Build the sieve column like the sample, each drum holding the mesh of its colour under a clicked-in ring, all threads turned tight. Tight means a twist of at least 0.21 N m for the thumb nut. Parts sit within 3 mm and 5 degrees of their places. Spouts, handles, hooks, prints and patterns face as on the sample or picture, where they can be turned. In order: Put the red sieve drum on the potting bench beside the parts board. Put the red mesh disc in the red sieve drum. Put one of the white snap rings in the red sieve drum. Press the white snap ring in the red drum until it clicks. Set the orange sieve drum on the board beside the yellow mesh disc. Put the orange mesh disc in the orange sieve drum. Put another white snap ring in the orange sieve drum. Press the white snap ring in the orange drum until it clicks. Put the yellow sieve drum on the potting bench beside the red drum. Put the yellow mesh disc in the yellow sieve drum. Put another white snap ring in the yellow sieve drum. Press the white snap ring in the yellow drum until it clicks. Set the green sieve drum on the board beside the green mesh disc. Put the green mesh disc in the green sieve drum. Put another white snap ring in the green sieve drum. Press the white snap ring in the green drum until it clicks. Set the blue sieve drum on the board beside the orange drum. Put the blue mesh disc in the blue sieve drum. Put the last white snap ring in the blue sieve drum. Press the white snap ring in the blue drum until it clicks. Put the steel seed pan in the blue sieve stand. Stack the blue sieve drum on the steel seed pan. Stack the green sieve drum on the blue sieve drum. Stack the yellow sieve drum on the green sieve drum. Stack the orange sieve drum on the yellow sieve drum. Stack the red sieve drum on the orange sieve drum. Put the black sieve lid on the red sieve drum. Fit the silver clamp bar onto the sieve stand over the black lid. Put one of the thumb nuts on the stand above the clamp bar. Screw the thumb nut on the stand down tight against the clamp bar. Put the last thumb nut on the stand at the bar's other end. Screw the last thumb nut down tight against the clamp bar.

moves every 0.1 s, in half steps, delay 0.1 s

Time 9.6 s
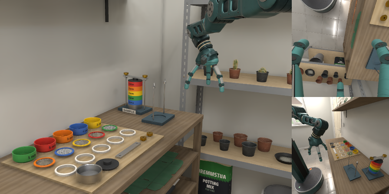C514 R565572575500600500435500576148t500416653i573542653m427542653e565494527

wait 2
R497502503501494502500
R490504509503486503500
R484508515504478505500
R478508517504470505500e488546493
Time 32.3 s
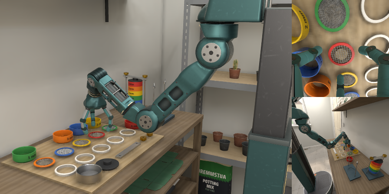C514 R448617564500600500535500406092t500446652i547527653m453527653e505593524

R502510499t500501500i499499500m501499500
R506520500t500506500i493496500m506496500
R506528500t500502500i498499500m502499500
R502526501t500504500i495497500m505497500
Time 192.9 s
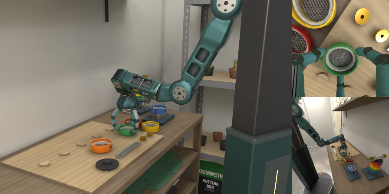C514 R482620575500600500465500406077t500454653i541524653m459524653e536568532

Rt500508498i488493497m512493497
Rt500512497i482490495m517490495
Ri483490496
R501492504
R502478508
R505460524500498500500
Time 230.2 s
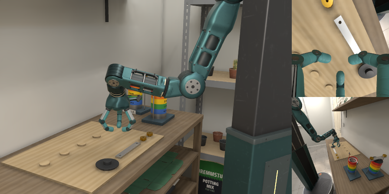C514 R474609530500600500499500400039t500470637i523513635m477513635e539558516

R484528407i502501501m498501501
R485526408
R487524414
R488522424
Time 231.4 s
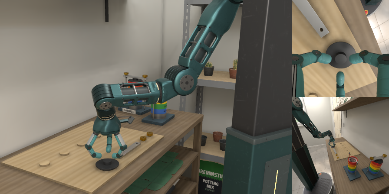C514 R468620497500600500499500400043t500470636i525515637m474515636e529552502

R499530498
R500518500
hold
hold
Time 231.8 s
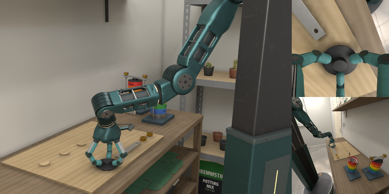C514 R468625496500600500499500400043t500470636i525515637m474515636e528551502

Rt500504500i497499500m502499500
R500500500t500509500i493496500m507496500
Rt500512500i489494500m510494500
Rt500510500i489494500m510494500
Rt500508500i495497500m505497500
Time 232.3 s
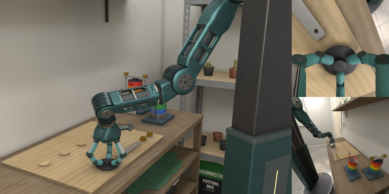C514 R468625496500600500499500400030t500478636i520512637m479512637e528551502

Rt500497499i498499498m502499498
Rt500499497i496497495m505497495
Rt500501496i493496494m508495494
R501498502m507496495
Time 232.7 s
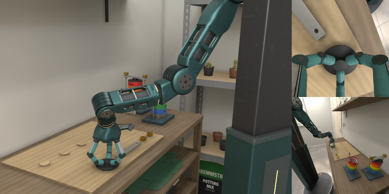C514 R468625496500600500499500400026t500478637i518510637m481511637e528551502

R502484508
R508470519
R517460543
R527456567i495496497
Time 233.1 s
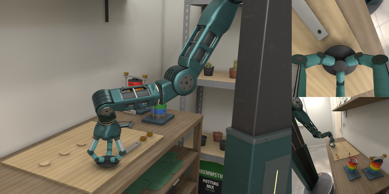C514 R469622498500600500499500400025t500478635i517510636m482510636e530552503

R531450582m506496497
R534446590m506496497
R534446592i495496497m506496497
R534446590i495496497
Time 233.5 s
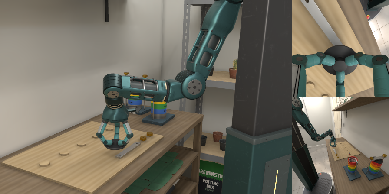C514 R475612514500600499499499400025t500479635i517510636m482510636e539557511

R532446591i495496497m506496496
R532446591i495496497m506495496
R534446590502498499500i495496497m505495496
R534444590i495496497m505495496
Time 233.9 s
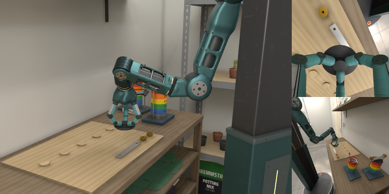C514 R482601533500600499499499400025t500479635i517510636m482510636e546560517

R534444590i495496496m505495496
R534446590i495496496m505495496
R534446590i495495496m505495496
R532446591i495495497m505495496
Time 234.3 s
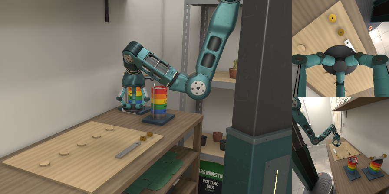C514 R489589552500600499500499400025t500479635i517510636m482510636e548560522

R532446593i495495497m505495496
R535450594i495495497m505495496
R535456596i495495497m505495497
R536462598i495495497m505495497
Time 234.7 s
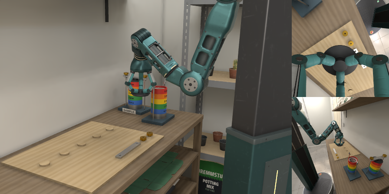C514 R496578572500600499500499400025t500479635i517510636m482510636e545558529

R537468600i495495497m505495497
R539476601i495495496m505494496
R538484604i495495496m505494496
R538492604i496495496m505494496
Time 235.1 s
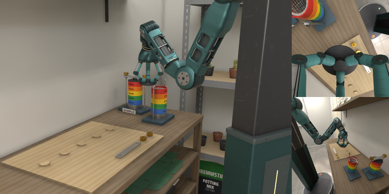C514 R504571592500600499500499400025t500479635i517510636m482511636e542555541

R538496605i496495497m505494496
R538498604i496495497m505494496
R537498600i496495497m505494496
R534500590502498499500i496495497m505494496
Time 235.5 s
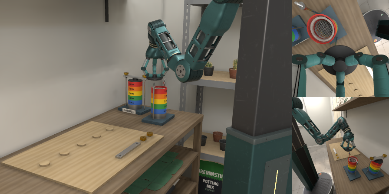C514 R512570614500600499500499400025t500479635i517510636m482510636e543551553

R525500570i496495497m505494496
R519500549i496495497m505494496
R509500524i496495497m505494496
Ri496495497m505494496
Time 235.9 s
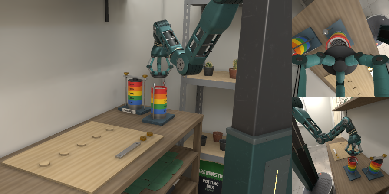C514 R518570630500600499501499400025t500479635i517510636m482510636e545546562

Ri496495497m505494496
Ri496495497m505494496
Ri496495497m505494496
Ri496495497m504494496
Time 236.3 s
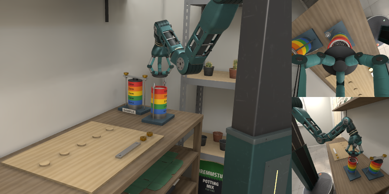C514 R519570631500600500501500400025t500479635i517510636m482510636e545546562

R499508498i496495497m504494496
R499526496i496495497m504494496
R499544496i496495497m504494497
R499556498i496495497m504494497
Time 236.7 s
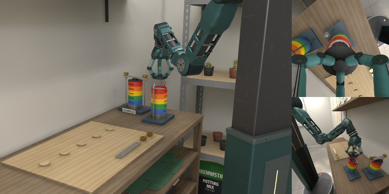C514 R519574630500600500501500400025t500479635i517510636m482511636e545547561

R500554500i496495497m504494497
R500540500i496495497m504494497
R500526500t500503499i497495497m504494496
R500520500i497495497m504494496
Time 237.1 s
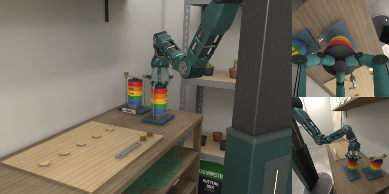C514 R518584630500600500501500400025t500479635i517510636m482511636e547549558

R500514500i497494497m504494496
Ri496494497m504494496
Ri496494497m504494497
Ri497494497m504494497
Ri497494497m504494497
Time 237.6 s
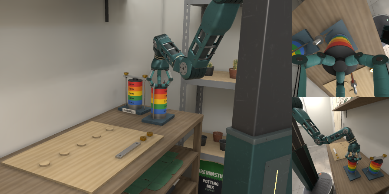C514 R518586630500600500501500400025t500479635i517510636m482511636e547550557

Rt500501499i498497498m502497498
Rt500499500i499500500m501500500
Ri501500500m499500500
Rt500498500i501501500m499501500
Rt500498500i502501500m498501500
Rt500497500i503501500m497501500
Rt500492500i509505500m492504500
Rt500492501
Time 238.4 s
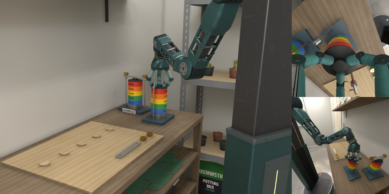C514 R518586630500600500501500400032t500475635i520512636m479512636e547550557

hold
hold
R499492498
R499476498
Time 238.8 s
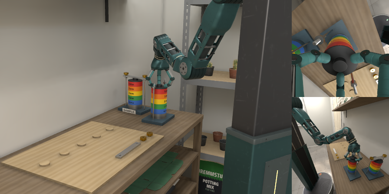C514 R519586630500600500501500400047t500468636i527516636m473516636e547550557

R492460488
R479452473
R467460452
R454478430
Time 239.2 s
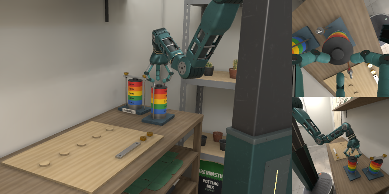C514 R516578626500600500501500400048t500468636i528516636m472516636e546549557

R445496416
R444508411
R449516409
R455524407
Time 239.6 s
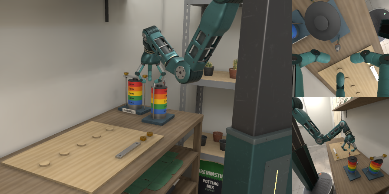C514 R505577609500600501501501400048t500468636i528516636m472516636e542552549

R461532407
R466538410498498501500
R471544411
R475550411
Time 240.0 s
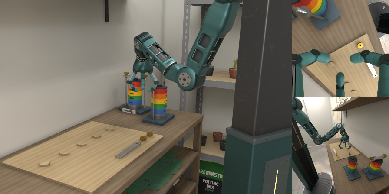C514 R497584590500600500502500400048t500468636i528516636m472516636e543556537

R480554412
R482556412
R482556413
R482556413
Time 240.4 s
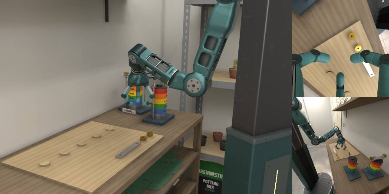C514 R492596571500600500502500400048t500468636i528516636m472516636e548560528

R482556412
R482556412
R480556412498498501500
R480556414
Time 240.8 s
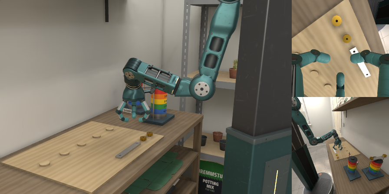C514 R488607553500600500502500400048t500468636i528516636m472516636e552561521

R483554415
R484550419
R486542433
R489530451
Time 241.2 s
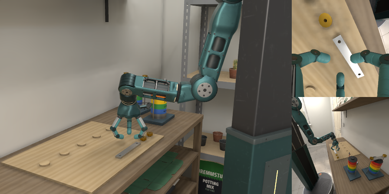C514 R484619535500600500503500400048t500468636i528516636m472516636e551561518

R493518471
hold
hold
hold
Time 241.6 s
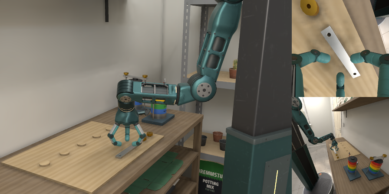C514 R483622530500600500503500400048t500468636i528516636m472516636e549560516

R500500500
R499502498
R501512498
R501524498502498501500
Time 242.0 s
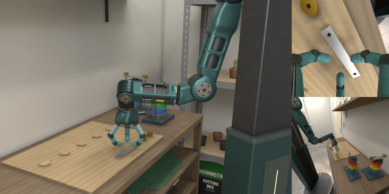C514 R483622530500600499503499400048t500468636i528516636m472516636e549560516

R501530498
R502528499500500500500
R500516500
hold
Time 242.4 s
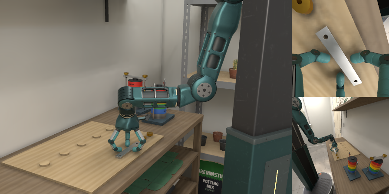C514 R483628530500600500503500400048t500468636i528516636m472516636e549560516

hold
R500500500
Rt500502500i498499500m502499500
Rt500508500i493496500m507496500
Rt500511500i490494500m510494500
Rt500511500i490494500m510494500
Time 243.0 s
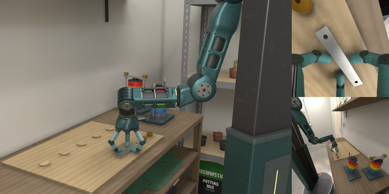C514 R483628530500600500503500400039t500472636i524514636m476514636e549560516

Rt500510500i498499500m510494500
Rt500498499i497498498m501500499
Rt500498497i493496495m502499497
Rt500499496i489494493m503499495
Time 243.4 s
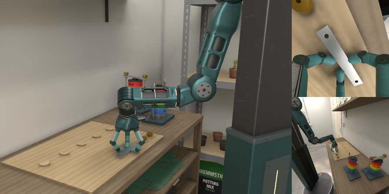C514 R483628530500600500503500400030t500478637i523513638m482510637e549560516

R501498502i491495495m505497496
R504486505
R507470515t500502499
R517454535
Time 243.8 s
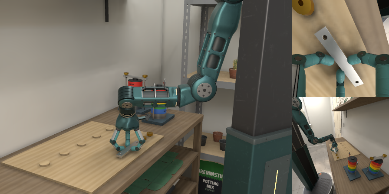C514 R484626530500600500503500400030t500477635i522513636m481511636e550561516

R527444555
R534438569
R535434573
R537434574
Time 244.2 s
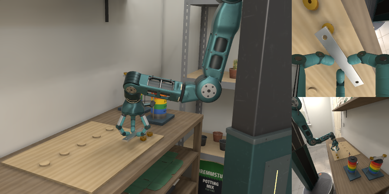C514 R489614542500600500503500400030t500477635i522513636m481511636e555562518

R537434572
R537434574
R535434575
R535432575
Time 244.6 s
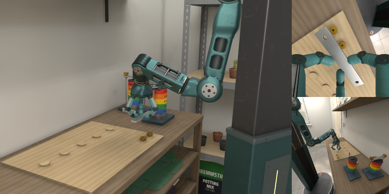C514 R497601558499600500503500400030t500477635i522513636m481511636e558562520

R535432575
R535434575
R534436577
R533440582
